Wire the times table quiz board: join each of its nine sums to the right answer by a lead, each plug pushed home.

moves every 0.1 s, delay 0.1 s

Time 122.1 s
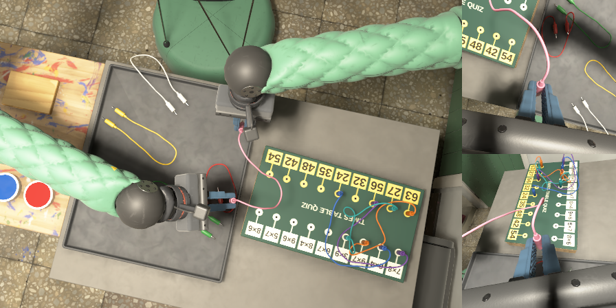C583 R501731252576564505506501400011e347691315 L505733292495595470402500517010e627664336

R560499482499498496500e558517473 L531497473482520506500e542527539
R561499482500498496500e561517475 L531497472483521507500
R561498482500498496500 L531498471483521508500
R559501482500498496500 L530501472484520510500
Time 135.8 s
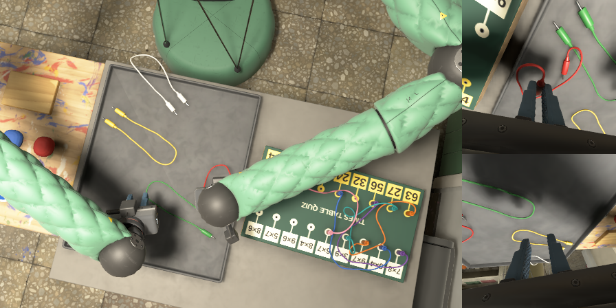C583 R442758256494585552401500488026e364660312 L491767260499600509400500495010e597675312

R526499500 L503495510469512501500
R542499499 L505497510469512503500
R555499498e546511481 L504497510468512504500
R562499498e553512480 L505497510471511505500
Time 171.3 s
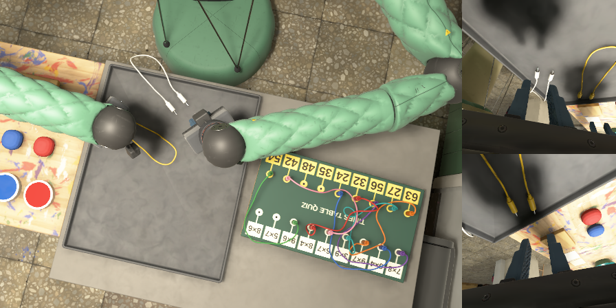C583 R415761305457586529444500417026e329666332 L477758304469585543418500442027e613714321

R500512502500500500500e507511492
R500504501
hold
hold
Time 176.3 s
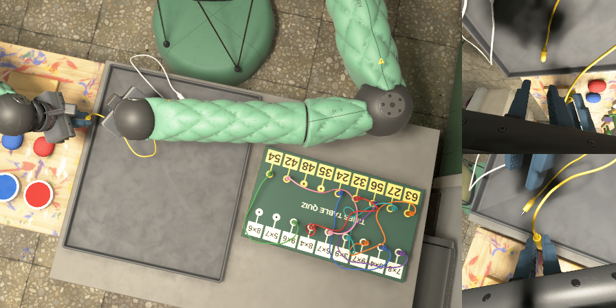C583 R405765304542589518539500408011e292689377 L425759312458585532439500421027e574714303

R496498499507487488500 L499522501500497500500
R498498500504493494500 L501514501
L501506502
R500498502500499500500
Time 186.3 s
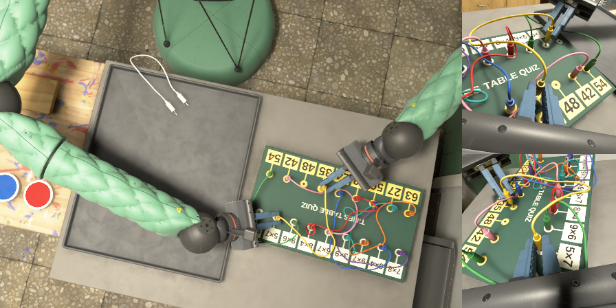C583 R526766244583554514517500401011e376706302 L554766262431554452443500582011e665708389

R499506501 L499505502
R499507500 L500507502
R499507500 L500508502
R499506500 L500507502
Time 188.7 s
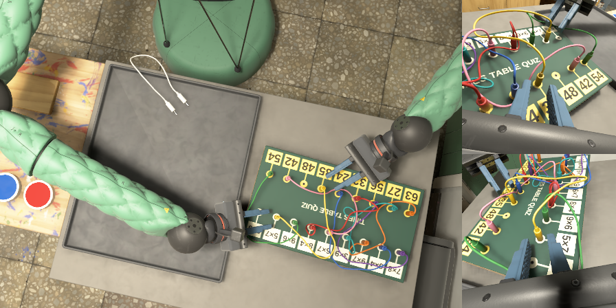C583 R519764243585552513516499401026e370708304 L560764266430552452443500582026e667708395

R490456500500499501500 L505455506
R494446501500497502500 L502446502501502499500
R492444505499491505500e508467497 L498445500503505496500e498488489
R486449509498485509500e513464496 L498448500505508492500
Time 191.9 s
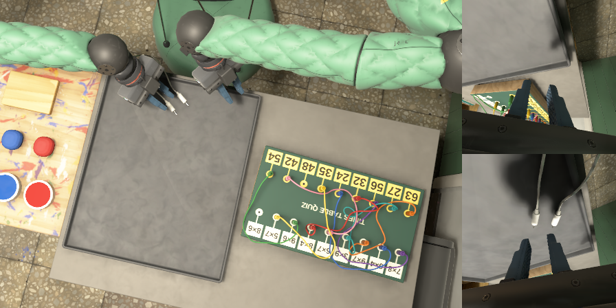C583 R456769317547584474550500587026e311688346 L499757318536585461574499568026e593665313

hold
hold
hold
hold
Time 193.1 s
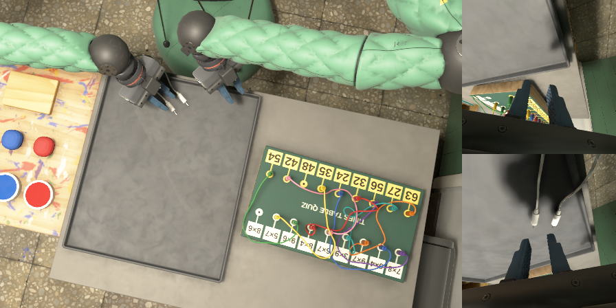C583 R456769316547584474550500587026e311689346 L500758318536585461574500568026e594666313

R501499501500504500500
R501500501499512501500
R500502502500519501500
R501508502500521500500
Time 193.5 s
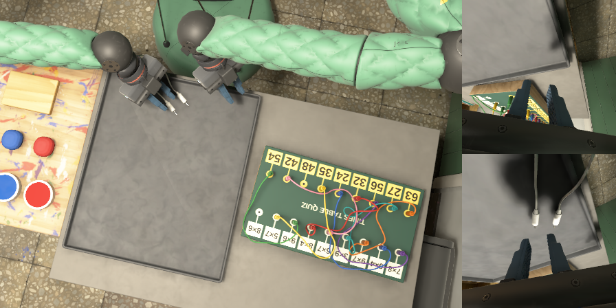C583 R456770317543585468559500581026e312690345 L500758318536585461574500568026e594666313

R500516501500519500500e511520486
R500522501500513500500
R501523501
R501519501
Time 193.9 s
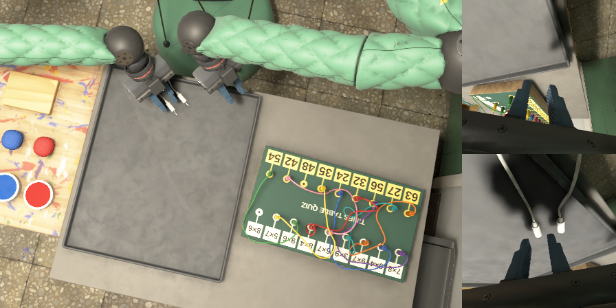C583 R456777317535585460576500565026e316698340 L500758318536585461574500568026e594666313

R500511501499500501474
hold
R501500501500500500500
hold
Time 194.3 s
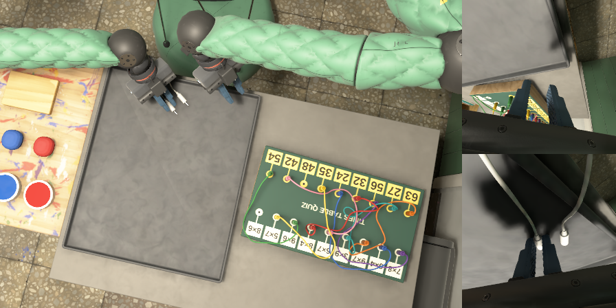C583 R456781317534585459576501565011e316702339 L500758318536585461574500568026e594666313

hold
hold
R501495500
R501488500
R500475501500501501500 L501499501499500501500
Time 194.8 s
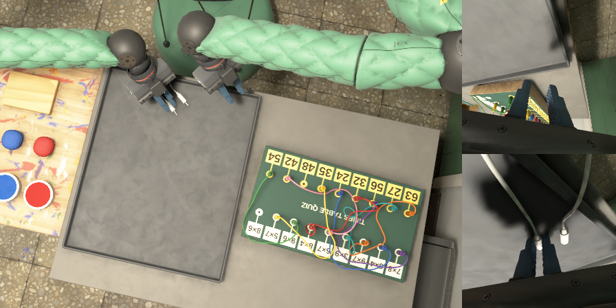C583 R456780316534585460576500565011e316702340 L500758318536585461574500568026e594666313

R499467502502503502500e501476498 Le503502500
R496470503505509504500e505472493
R491479504510515507500e510477489
R487489505515521509500e513484486 L501499501
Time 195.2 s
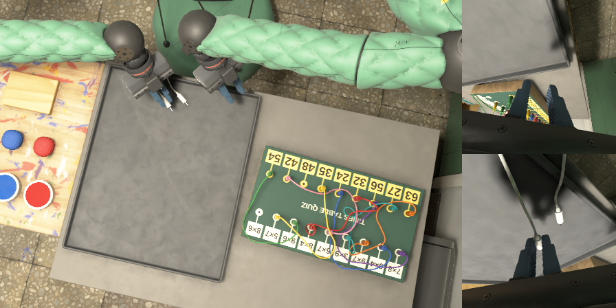C583 R454769317528588461582500558011e317693339 L500758318536585460574501568026e594666313

R484493506519526510500e514485485
R482495506521528509500e511488489
R482496505522528506500e505493496 L500499501
R481496505523529504500e496499503 L496499502
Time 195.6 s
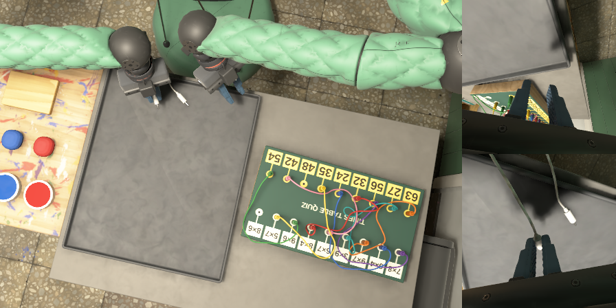C583 R447767319505598480597500525011e322687334 L500758318536585460574501568026e594666313

R480496504524529502500e492503508 L489499503
R480496503523529499500e487508514 L473499505
R480496503523529497500e482510519 L456498507
R480497503522528494500e477514525 L444499509
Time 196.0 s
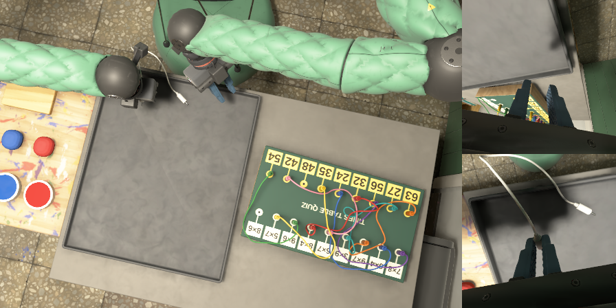C583 R439765320502599513598500482011e318687338 L492758319535585460574501568026e587666310

R479497502522528491500e473516531 L439499509e431502481
R479497502520528489500 L445501509e433489488
R479497502519528488500 L458506508e446487494
R481496502516526488500 L476515505e466502495
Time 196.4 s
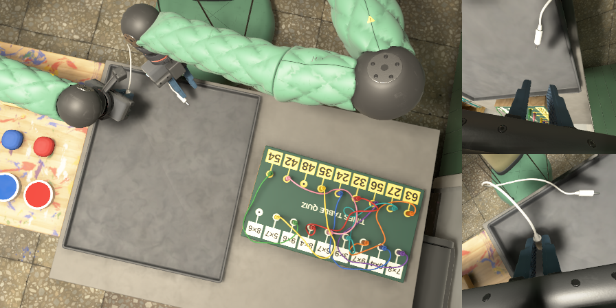C583 R430765320525589537583500445011e306692351 L468759321536584460574500568026e559665302

R485497502513522489500 L491524502e484518494
R491498500508514492500 L500522500e494519495
R495499500504507495500 L501516500e497514496
R499499501501503498500 Le498507498
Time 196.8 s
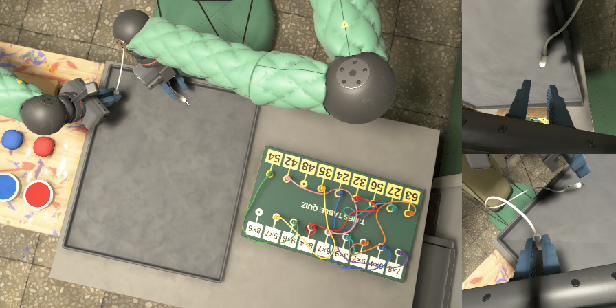C583 R424764320548578541566500424011e296697367 L464767322536585461574500568026e550667300

L500501502
hold
L501499501
L501499500501499500500
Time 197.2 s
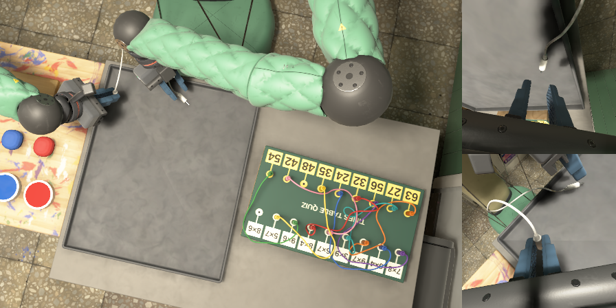C583 R423764321549577541564500423011e295698369 L463769322536585460574501568026e548668300

L501501501501497500500
L501504502500495500500
L501512502500495500500
L501520502
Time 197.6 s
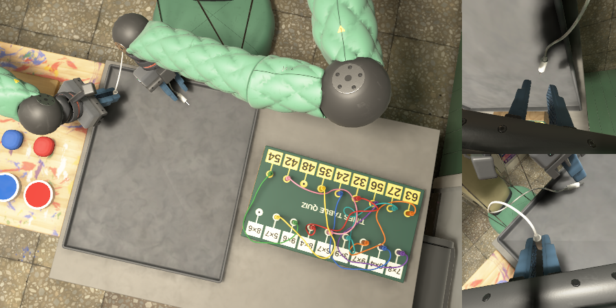C583 R423764320549577541564500423011e295698369 L463770322538585463570500571026e548670299

L501523502
L501522501
L501515501
L501508501
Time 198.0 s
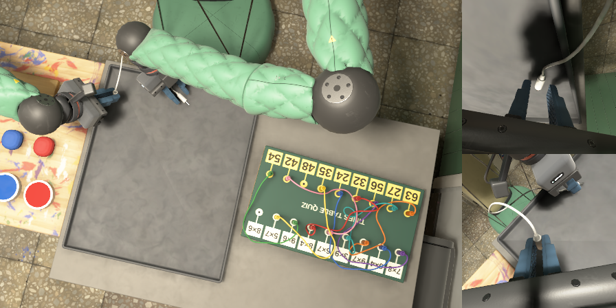C583 R423764320549577541564500423011e295698369 L464780322538585464569500572026e546676298

L500502501
hold
L501499501500500500474
hold
L501499501
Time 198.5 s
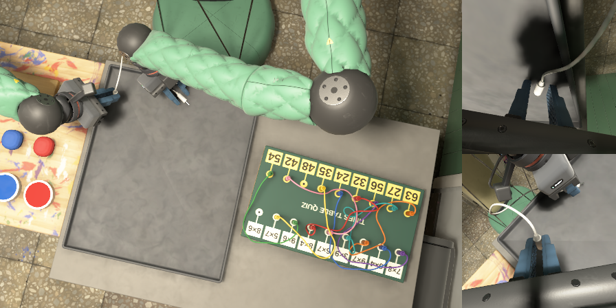C583 R423764320549577541564500423011e295698369 L464781323538585464569500572026e546678298

hold
hold
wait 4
R500495501 L501495501
R501489501 L501490501
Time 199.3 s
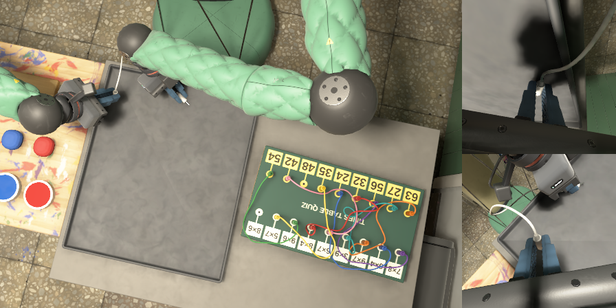C583 R423764320549577541564500423011e295698369 L464781323538585464569500572011e546678298

R501475501 L501476501
R502461500 L501462501
R504449497501500500500 L501448500501498502500
R509444493502501500500e505483490 L503441499503495504500e527469509
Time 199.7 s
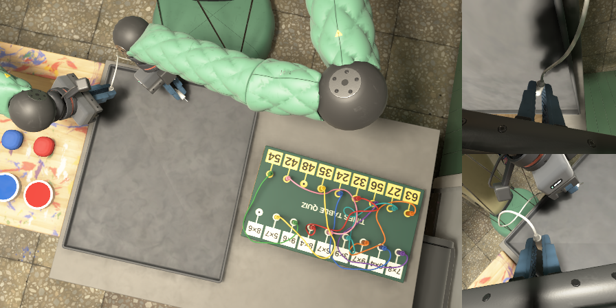C583 R423753320549577541564500423011e295695370 L464770323538585464569500572011e548672299

R521447481502504499500e513482477 L511436494507491508500e548472513
R533457470502505497500e520486465 L521438489510487511500e565476518
R542473460502506496500e527492456 L532445482511484515500e579481525
R545487458502507497500 L538456478511483516500e583494528
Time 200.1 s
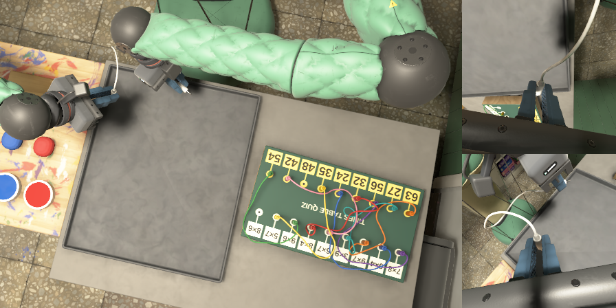C583 R433733311553574540560500420011e300688362 L469744319530593478558500581011e567659305

R546495457502507497500 L541470476510482517500e584512529
R547497455502508496500 L544480475509481518500e585526532
R547499456501508496500 L546491474508482519500e579533536
R548500457501508496500 L546495472507482520500e576535541
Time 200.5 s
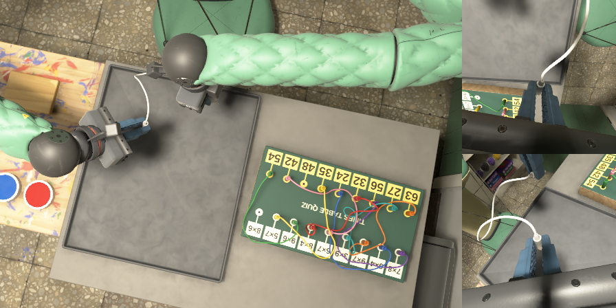C583 R452731292560571537552501414011e313686344 L486733309509600497535500594011e602661319

R551500458501508496500 L547496469505481521500e570536545
R551499460501508496500 L546497468503481521500e563536547
R552500460501508496500 L548497465502481522500e557535550
R552500462501508496500 L547497464501482522500e550532550
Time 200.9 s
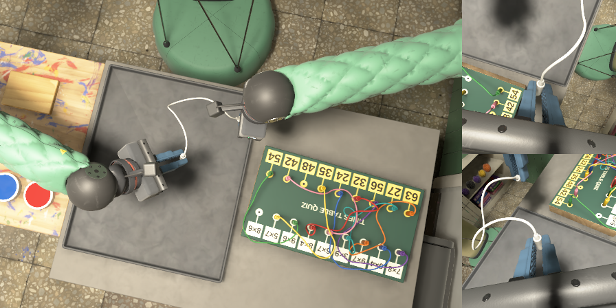C583 R474731275567566532543501410011e329687328 L506732296478598502508500600011e632674338

R552500463501508495500 L546497463499481522500e543530549
R552500465501508495500 L545497461498481521500e535527545
R551502466501509496500 L544499461496481521500e529526542
R551505467501509496500 L543503460495481521500e525526539
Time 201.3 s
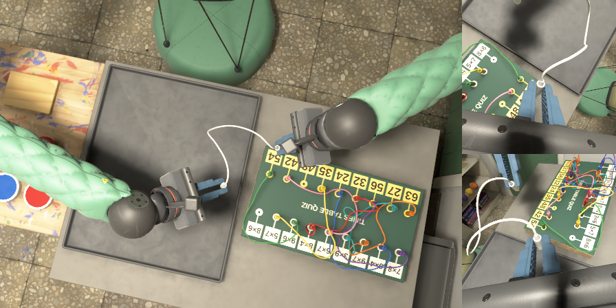C583 R496731260574561527533501406011e346689315 L526732280450586491482500598011e651686360

R545515471500508495500 L539512465493481521500e521524537
R536529477500508495500 L531527473492481520500
R521542484500508496500 L520540483491482518500
R510550492500507496500 L510549492491484516500
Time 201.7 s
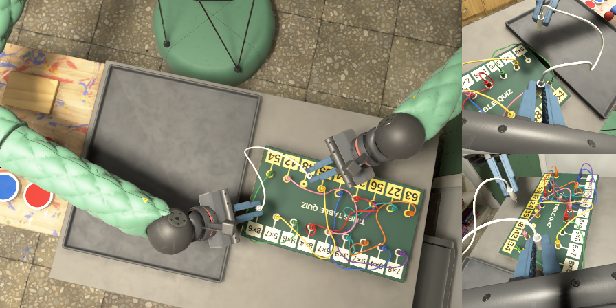C583 R514739248580557519523501403011e362695307 L542740266433567467456500590011e661696378

R501552498500505497500 L502550499493489511500
R498546501500503498500 L498544502496494506500
R498531501e507522499 L497531502498497503500e496509493
R499518501 L498518502
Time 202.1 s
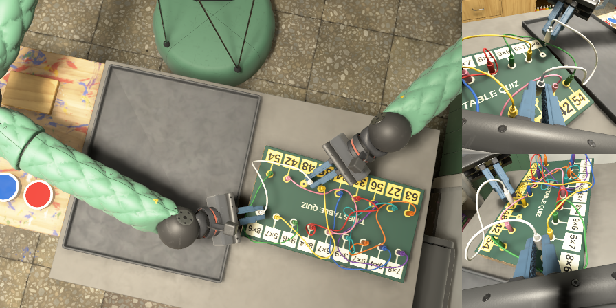C583 R515760247583554514517501401011e364709307 L544759265430554453444500583011e664704385

R499506501 L499506502
hold
L498498501
hold
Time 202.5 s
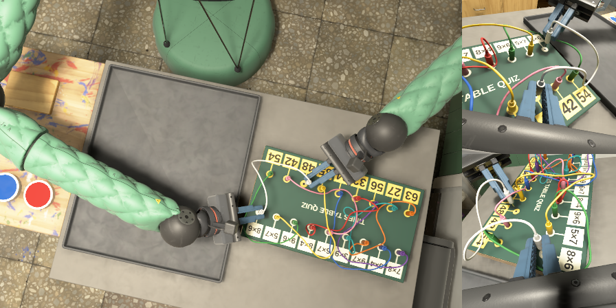C583 R516763247583554514517500401011e364711307 L544763265430553452443500582011e664705385

hold
hold
hold
R498498501 L496498502
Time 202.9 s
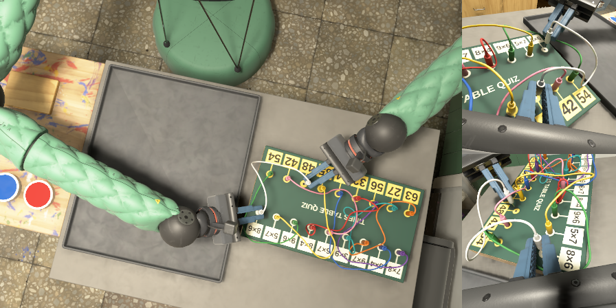C583 R515763247583554514517501401011e364711307 L544763265430553452443500582011e663705384

R497498501
hold
L498498501
hold
hold
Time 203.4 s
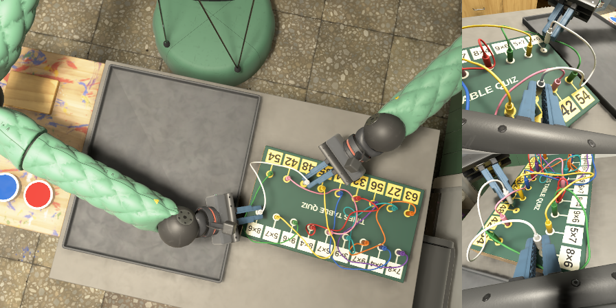C583 R515763247583554514517501401011e364711307 L543762265430553452443500582011e663705384

L499498501
R499498501499500500500
L499499501
R500499501 L499500501
R500501501 L499502500501500499500
R500503501 L499504500
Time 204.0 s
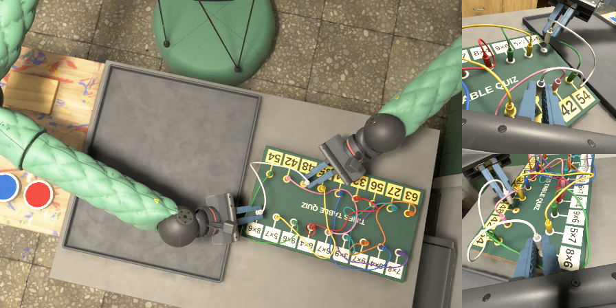C583 R515763247583554514517500401011e364711307 L543763265430553452443500582011e663705384

R499504501 L499504501
R499504501 L499504502
R499504501 L499504502
R499505501 L499505501
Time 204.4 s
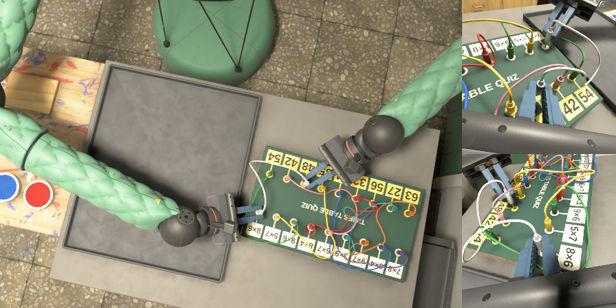C583 R515765247583554514517500401011e364712307 L543765265431554453443500582011e663705383

R499505501 L499504501
R499505501 L499505501
R499506501 L499506501
R499507501 L499507501
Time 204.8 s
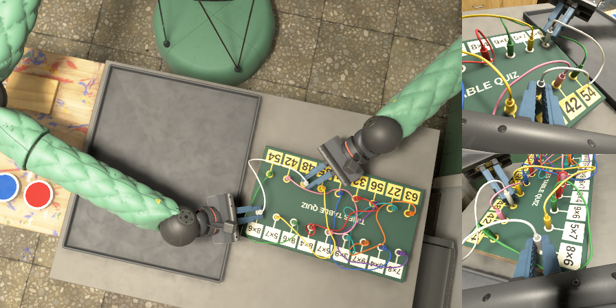C583 R515767247583554514517500401011e364714307 L543767265430554452443500582011e663706383

R499507501 L499506501
R499509501 L499507501
R499510501 L499509501
R499508501 L499509501501500499500
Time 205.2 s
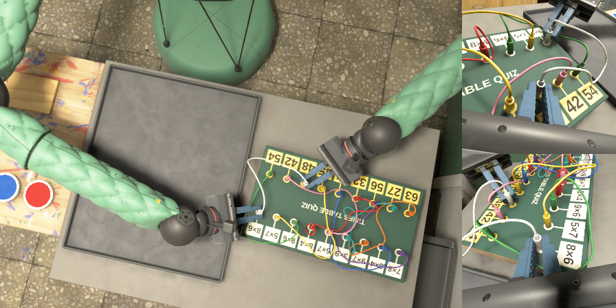C583 R515768247584553514517499401011e365716308 L543768265430553452443500582011e663707383

R499507501
L499506501
hold
hold
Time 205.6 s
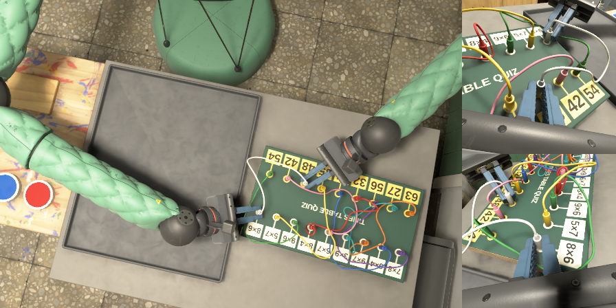C583 R515769247584552514517500401011e365717308 L543769265430552452443500582011e663708383

R500504501500500501500 L499503501501500499500
R499500501 L499500501
R499499502 L499499501500500499500
R499499502499500500515 L499499501500500499515
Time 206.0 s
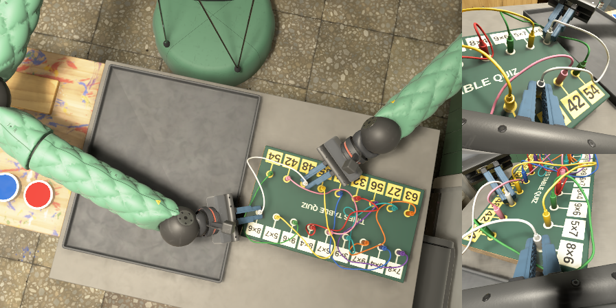C583 R515769247584552514517500401011e365717308 L543769265430553452443500582011e663708383

R499498502 L499498501
L498497501
hold
hold
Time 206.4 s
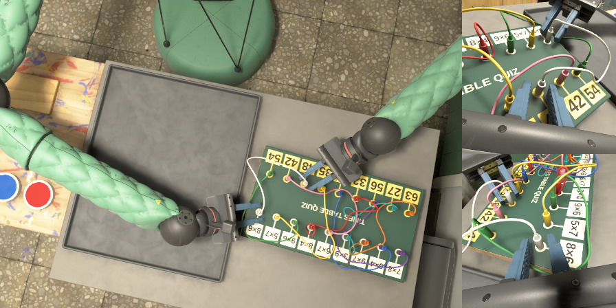C583 R515769247584552514517499401026e364717308 L543769265430553452443500582026e663708383

R496496501 L501496504
R492493500 L505494506
R483487498 L513488510
R474481497500500501500e487491505 L521481515
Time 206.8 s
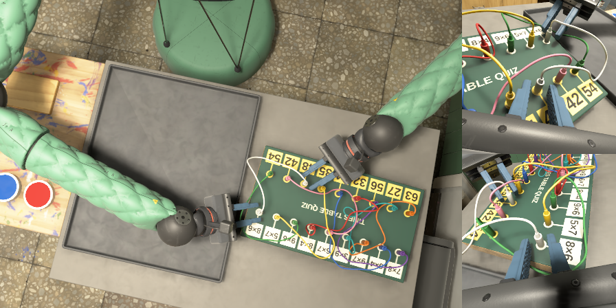C583 R513767247584552514517499401026e363716308 L545768266430553452443500582026e663707385

R467474495500500503500e486480504 L526473517502500498500
R465467495499500506500e487471503 L528467517504500495500
R465459493499500511500 L531458514506500491500
R466453492498500516500 L532453511508500487500
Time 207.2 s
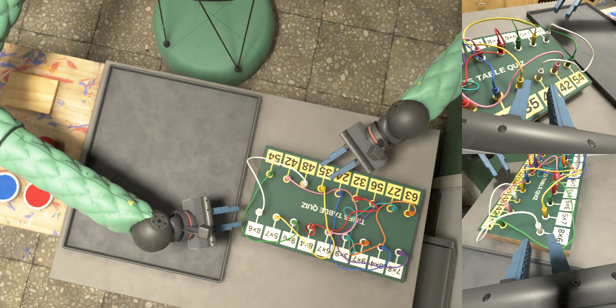C583 R500756244581557513516499401026e355707311 L556757273433558454443500582026e668703397

R465447490497500518500 L533448509510501485500
R465447491497500519500e503439503 L533447510511500484500
R468453492498500517500e508447502 L530451509510500485500
R473459494498500515500 L525458507508500487500
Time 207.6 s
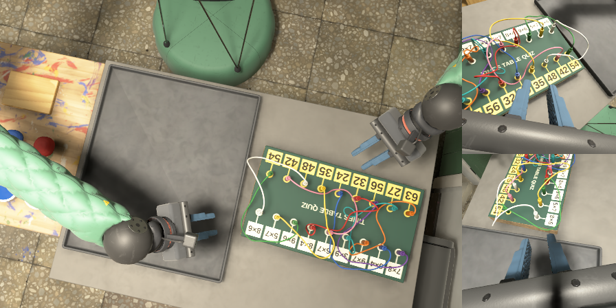C583 R486736240564576510516499401026e351683313 L570736277447576463443500582026e669697403

R482473496499500510500 L516473504506500492500
R490485498499500506500 L508485502504500496500
R496496500 L502494501
L500497501500500499500
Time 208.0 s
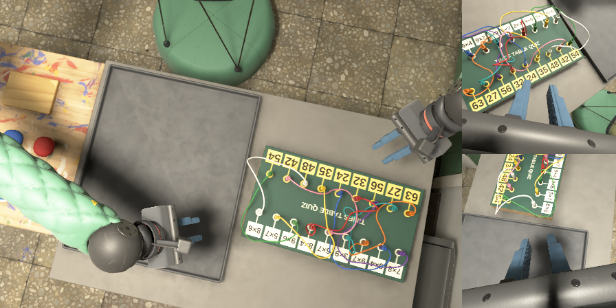C583 R480726238554584509516500401026e352669315 L577727278454583469443499582026e669694402

hold
hold
R499498501
hold
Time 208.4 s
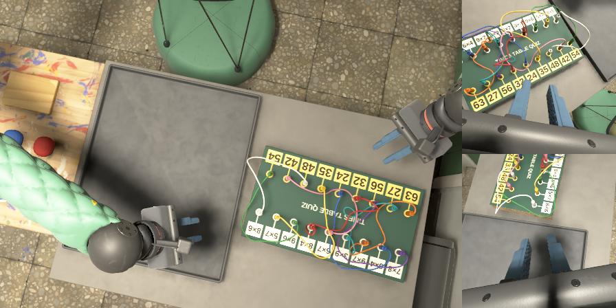C583 R480726238554584509516500401026e352669315 L577727279455584469443500582026e669694402

hold
hold
hold
hold
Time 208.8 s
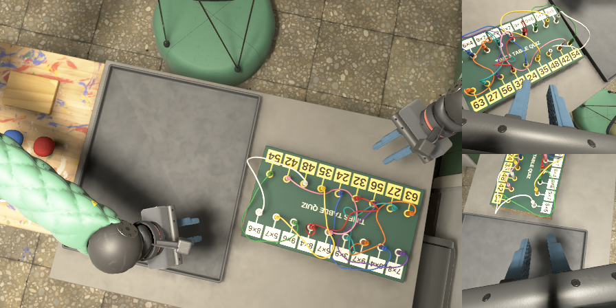C583 R480726238554584509516500401026e352669315 L577727278455584469443500582026e669694402

hold
